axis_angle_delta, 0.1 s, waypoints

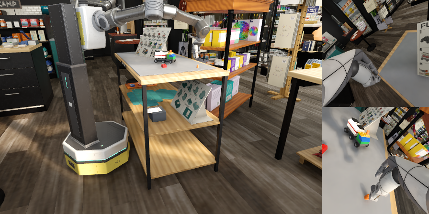R 481 -681 923, 1 1 -100, 71 71 1, 15, tips 16 28 122, 17 73 124, 7 47 80, -11 43 71. L 558 275 1151, 0 1 -100, -82 -57 0, 0, tips 17 -40 134, 17 -61 135, 7 -47 80, -11 -43 71. Base. Camera -815 -1491 1167, 69 61 -38, 66 -75 -2

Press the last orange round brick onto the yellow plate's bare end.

right position: -0.7 -3.2 -1.4; rotation: -0.43 0.82 -0.37 0.8; gripper: 1.5; thumb: 0.0 0.0 0.0; index: 0.0 0.0 0.0; middle: 0.0 0.1 0.0; ring: 0.0 0.0 -0.1
left position: 0.0 0.1 0.0; rotation: -0.98 0.19 0.09 0.1; thumb: 0.0 0.0 0.0; index: 0.0 -0.1 0.1; middle: 0.0 0.0 0.0; ring: 0.0 0.1 -0.1
base: 0.0 0.0 0.0
